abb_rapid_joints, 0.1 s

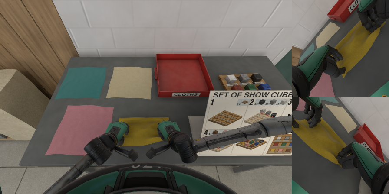R joints 61 43 -121 122 -4 -66 101, 288 -76 15, 3 0 -100, 96 26 3, 0, tips 15 49 120, 22 55 125, 4 54 125, -12 50 122, -28 52 109. L joints -23 30 -33 124 -13 -53 36, 285 100 16, 5 0 -100, -97 25 -5, 28, tips 15 -24 124, 21 -65 125, 4 -69 125, -12 -66 122, -28 -69 109. Torso joints 393. Base. Head 0 54. Camera 78 0 621, 58 0 -82, 0 -100 0
T_ROB_R: MoveAbsJ [61.1,43.2,-121.3,122.1,-3.8,-66.2,101.2], vmax, fine, tool0;
T_ROB_R: g_MoveTo 0.0;
T_ROB_R: Set_thumb [15.2,48.9,120.5];
T_ROB_R: Set_index [22.5,54.7,125.1];
T_ROB_R: Set_middle [3.9,54.4,124.9];
T_ROB_R: Set_ring [-12.4,50.1,121.9];
T_ROB_R: Set_little [-27.7,51.9,109.4];
T_ROB_L: MoveAbsJ [-22.9,30.4,-32.7,124.0,-12.6,-53.2,35.7], vmax, fine, tool0;
T_ROB_L: g_MoveTo 28.0;
T_ROB_L: Set_thumb [14.8,-24.0,123.7];
T_ROB_L: Set_index [21.0,-65.2,124.6];
T_ROB_L: Set_middle [4.1,-68.9,124.7];
T_ROB_L: Set_ring [-12.3,-66.5,121.9];
T_ROB_L: Set_little [-27.6,-68.6,109.2];
Set_torso [392.8];
Set_base [0.0,0.0,0.0];
Set_head [0.0,54.0];

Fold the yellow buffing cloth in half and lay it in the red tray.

T_ROB_R: MoveAbsJ [61.2,43.1,-121.2,121.9,-3.7,-66.0,101.1], vmax, fine, tool0;
T_ROB_R: Set_thumb [18.4,65.1,112.0];
T_ROB_R: Set_index [20.2,41.0,119.1];
T_ROB_R: Set_middle [4.1,47.9,121.7];
T_ROB_R: Set_ring [-12.4,50.5,121.8];
T_ROB_R: Set_little [-27.6,52.7,109.4];
T_ROB_L: MoveAbsJ [-22.9,30.3,-32.7,123.4,-13.0,-52.4,36.0], vmax, fine, tool0;
T_ROB_L: g_MoveTo 24.8;
T_ROB_L: Set_thumb [14.8,-24.0,124.7];
T_ROB_L: Set_index [21.0,-69.2,125.6];
T_ROB_L: Set_middle [4.1,-68.9,125.7];
T_ROB_L: Set_ring [-12.3,-69.5,121.9];
T_ROB_L: Set_little [-27.6,-71.5,109.2];
Set_base [0.1,0.0,0.0];
Set_head [-0.2,53.9];
